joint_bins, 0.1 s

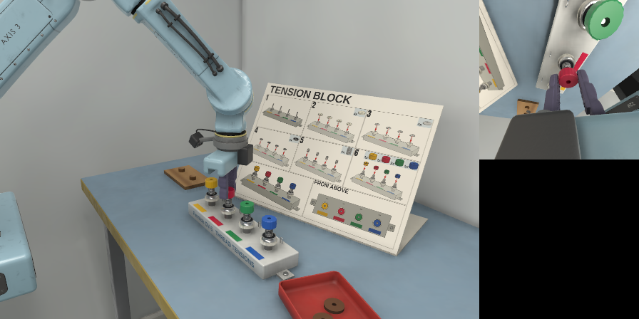R joints 11 39 -10 101 -3 49 18, 558 -159 93, 0 1 -100, -83 -55 0, 26. Torso joints 518. Camera 161 -805 427, 51 79 -34, 84 -54 0

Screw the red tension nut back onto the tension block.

120 130 115 127 139 131 162 2 128
